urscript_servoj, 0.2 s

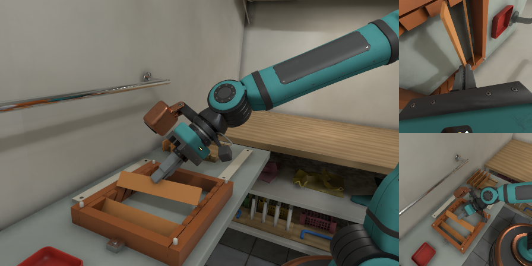R joints -31 -17 134 46 29 -4, 464 334 76, 36 62 -70, -15 77 61, 3. Camera 96 704 345, 56 -77 -30, -80 -60 6
servoj([-0.5435, -0.3007, 2.3422, 0.8028, 0.5052, -0.0776])
rq_move(249)

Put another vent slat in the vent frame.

servoj([-0.5599, -0.2865, 2.3514, 0.8238, 0.4790, -0.0925])
rq_move(255)
